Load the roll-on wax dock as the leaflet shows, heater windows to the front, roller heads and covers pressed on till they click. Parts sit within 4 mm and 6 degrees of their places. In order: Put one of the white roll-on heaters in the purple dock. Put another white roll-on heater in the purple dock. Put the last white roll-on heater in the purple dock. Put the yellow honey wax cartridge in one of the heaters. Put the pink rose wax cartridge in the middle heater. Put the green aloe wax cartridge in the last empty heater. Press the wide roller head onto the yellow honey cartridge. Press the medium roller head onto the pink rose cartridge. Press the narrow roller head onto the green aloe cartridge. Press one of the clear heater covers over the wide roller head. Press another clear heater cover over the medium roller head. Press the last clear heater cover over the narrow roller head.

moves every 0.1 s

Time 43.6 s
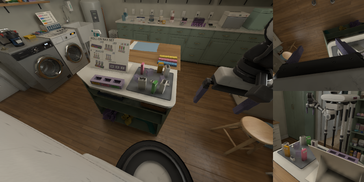C547 R568569289501600501407500536110e584546207

hold
B503502500
B511508500
B523517500
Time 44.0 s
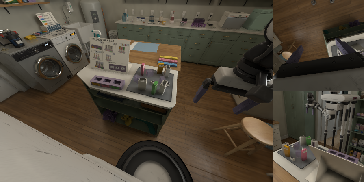C547 R568569289500600501407500536110e584546207

B534525501
B543531501
B549535501
B551537500
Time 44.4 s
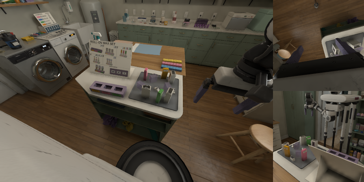C547 R568569289501600501407500536110e585546204

B550537500
B547534500
B542530501
B533524501
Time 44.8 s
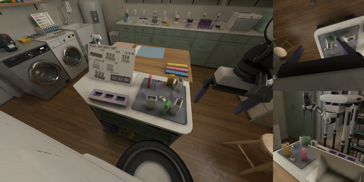C547 R568569289501600500407500536110e584546205

B523517500
B511508500
hold
hold
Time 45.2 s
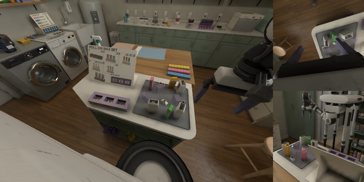C547 R568569289501600500407500536110e584546208

hold
hold
hold
hold
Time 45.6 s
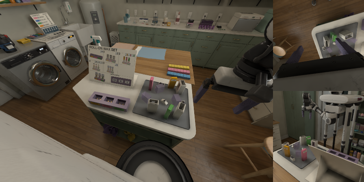C547 R568569289501600501407500536110e584546207

R500503502500501500460
R500509507500501500460
R501521517500503500460
R501532526500505500500
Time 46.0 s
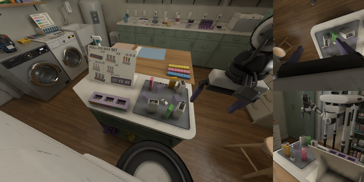C547 R568575294500600500408500539110e585547210

R502540532500506500500e510504523
R502544535500507500500e510504526
R502545536500507500500
R502545535501507500460
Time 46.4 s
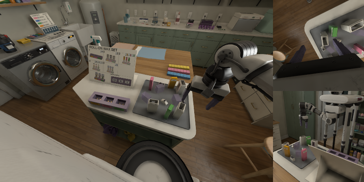C547 R568591307500600499411500546093e590549221

R502542529501506500467
R501537521501504499500
R501525512501502499500
R500514504
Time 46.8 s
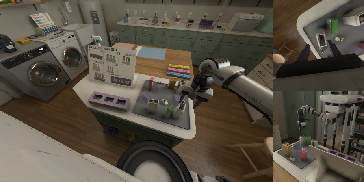C547 R569607316500600500415500552060e593554229

R500505501
R500502500500500500500
R500500500
hold
hold
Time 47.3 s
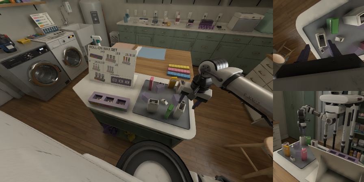C547 R569608316500600500415500552060e594555229

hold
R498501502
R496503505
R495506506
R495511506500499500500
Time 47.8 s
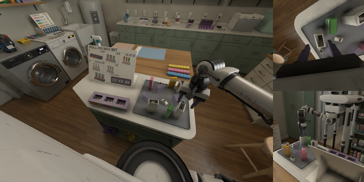C547 R567609318500600500415500552060e594555231

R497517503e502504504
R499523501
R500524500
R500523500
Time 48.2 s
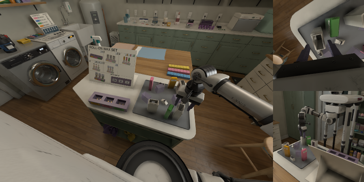C547 R566618319500600500414500551060e595558233

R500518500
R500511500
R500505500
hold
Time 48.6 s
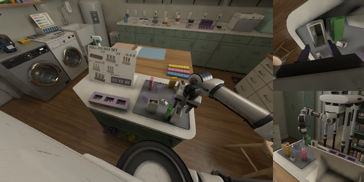C547 R566623319500600500414500551060e596561233

hold
hold
R500495500500500500486
R500489500
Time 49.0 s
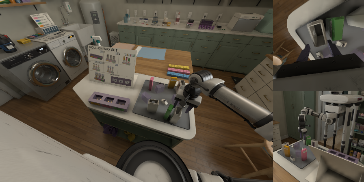C547 R566622319500600500414500551060e596560233

R500477500
R500468500
R496469496
R492478492500499500500
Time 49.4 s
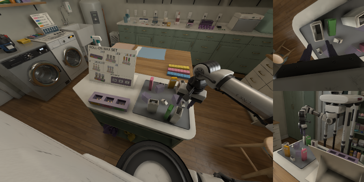C547 R565610318500600500414500551046e594555232

R486489486500497500500
R482497483500497501500
R487504487500498501500
R494506494
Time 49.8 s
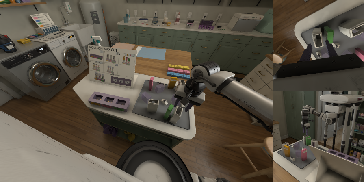C547 R560610312500600501412499548046e593555228

R499505498
hold
hold
hold
R500508500499501500500
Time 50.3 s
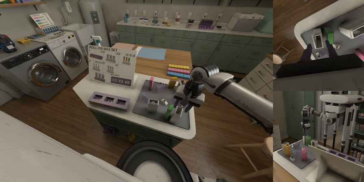C547 R560610312500600501412499548046e593555227

R501516500499503500500
R501524500
R501527500500502499500
R501526499
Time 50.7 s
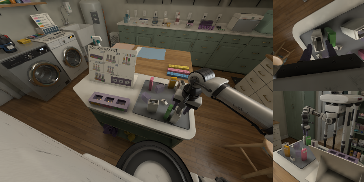C547 R560616313499600502414499551045e595558228

R501531499
R501503503499500500500
R502503503499500500500
hold
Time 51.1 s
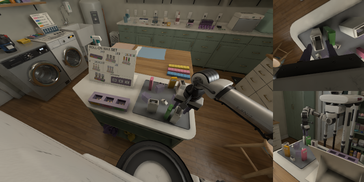C547 R560615313496600505414494551046e594560225

hold
hold
R500503500498500498500
R500502499
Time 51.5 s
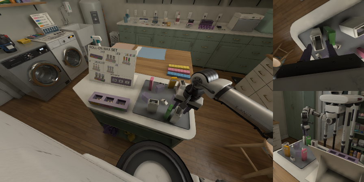C547 R560616313497600504414495551046e594559226

R500501499
R500500500
R500500500499500499496
R500499499
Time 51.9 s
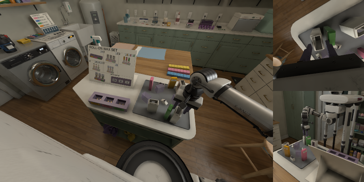C547 R560615313498600503414497551046e594559226

R499499496
R499499495499501499500
R499501496
R500504498498500499500
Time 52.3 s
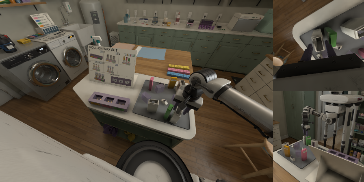C547 R560615311499600502415498552042e594558226

R500506500
R500506500499500499500
R500506500
R500505500
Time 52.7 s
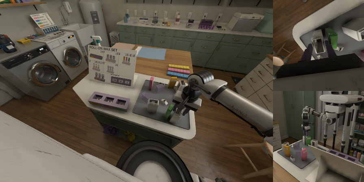C547 R560618311500600500414500552042e594558227

R500506500499500500500
hold
hold
hold
R500500500500500500484
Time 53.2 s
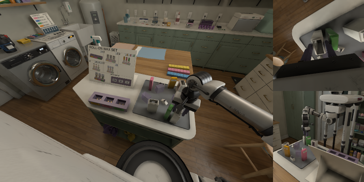C547 R560619311500600499414500552042e594559228

hold
hold
hold
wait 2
R500499500
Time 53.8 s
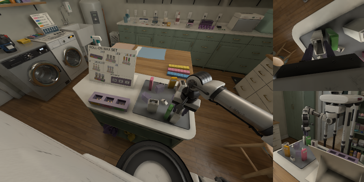C547 R560619311500600499414500552037e594559228

R500494500
R500484500
R500469500
R500455501
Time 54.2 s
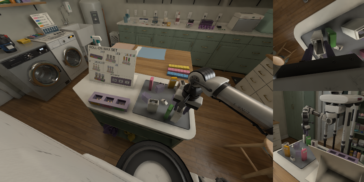C547 R560613311500600499414500552037e594556227

R500446501
R499445501e491473501
R498450501
R492460502500502500500
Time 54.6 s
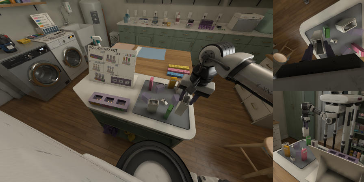C547 R560591311500600499414501552037e590546228

R480475506501506500500
R465488512500510499500e499490526
R449497516500514499500e503499544
R439500519500516500500e503502555
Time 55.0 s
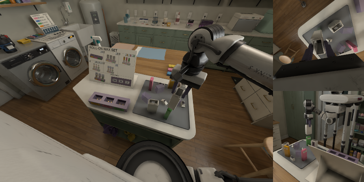C547 R546584315501600499422501563037e589541238

R436501520500518501500e497500561
R435500520500518500500e491499565
R435500520501518500500e485501568
R435500521501518500500e480503569
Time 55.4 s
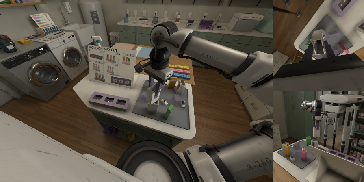C547 R519584323501600499441501581037e586541266

R435501520501518500500e473504569
R435501520501518500500e465500564
R435501520501518501500e460500559
R435500521501519501500e455502556
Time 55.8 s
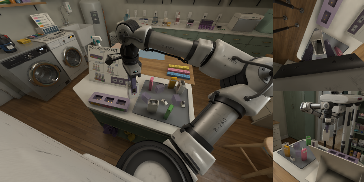C547 R495585330501600500461501592037e572541293

R436500521501519500500e450502551
R436501521501518500500e446502546
R435501520501518500500e444504541
R435503521501518500500e442500533
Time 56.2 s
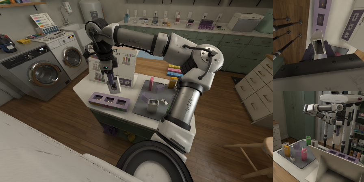C547 R465585340501600499490501600037e549542313

R436508521501518501500e441503528
R438517521501518501500e442515527
R442530519501517500500e446521524
R452539516501514500500
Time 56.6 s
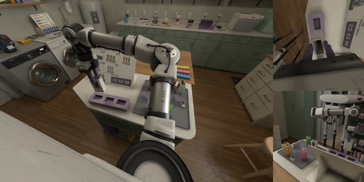C547 R438592347501600499516501599037e524547325

R469541511501509500500
R485535507501505501500
R496523504
R500512502
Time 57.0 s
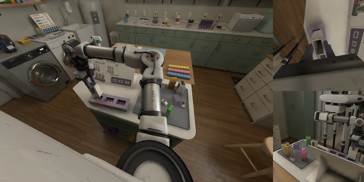C547 R429606350500600499525500597037e517553328

hold
hold
hold
hold
R501502498
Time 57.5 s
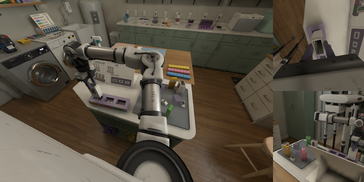C547 R429607350500600500525500597037e517554328

R501504495499500501500
R500505495
R500505496499499501500
R500507498
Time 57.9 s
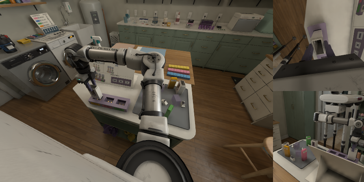C547 R430610348499600498524502597037e518555328

R500510499
R500512500
R500513500
R501512500
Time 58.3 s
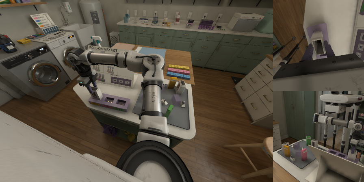C547 R430615348499600498524502597037e519557329

R500509500
R500506500
R500503500
hold
R500501500
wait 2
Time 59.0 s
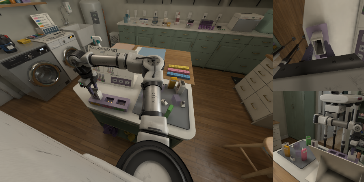C547 R430617349499600498524502597037e519559329

R500500500
hold
hold
hold
R500500500500500500523
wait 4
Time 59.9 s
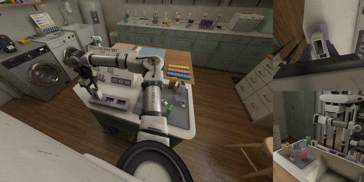C547 R430617348498600498524502597059e519559329

hold
R500499500
R500495500
R502486500
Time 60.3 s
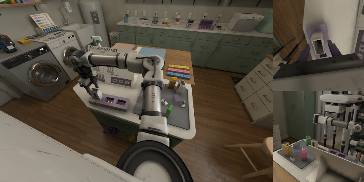C547 R430616348499600498524502597060e519558329

R506472501501502499500
R516465502501505499500
R533469504501509499500
R549479506500512499500
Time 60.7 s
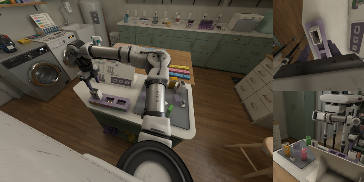C547 R437604350500600500531500595060e525552326

R560490508500515499500
R564497509500517499500
R565500508500517500500
R565499508500517500500
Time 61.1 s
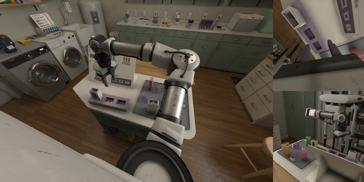C547 R463601353500600500552500585060e546549318

R565499508500517499500
R565500509500517499500
R565500509500517500500
R565500509500517500500
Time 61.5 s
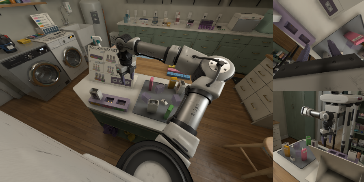C547 R490601357500600501572500570060e565549305

R565500508500517500500
R565500508500517499500e528505471
R565499508500517499500
R565499508500516500500
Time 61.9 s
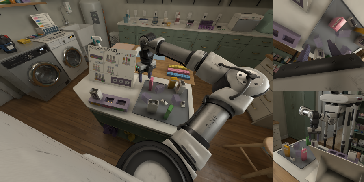C547 R518601361500600501587499549060e577551293

R565500508500517500500
R565500508500517499500
R565500509500517499500
R565500509500517500500
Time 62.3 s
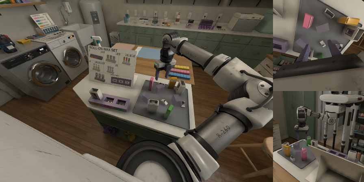C547 R545601365500600500596500527060e583552283

R565499508500517500500
R565500508500517499500
R564503508500516499500
R558508507501515499500
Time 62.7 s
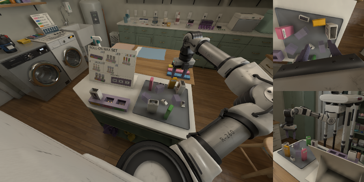C547 R569601368500600500600500505060e586554280

R547518506501512499500
R532522504500508499500
R515519503500504499500
R504511502
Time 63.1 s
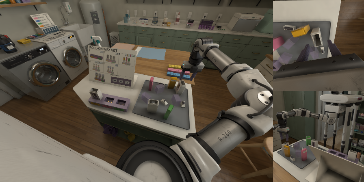C547 R587609370500600500599500489060e587558280

hold
hold
hold
R498501500
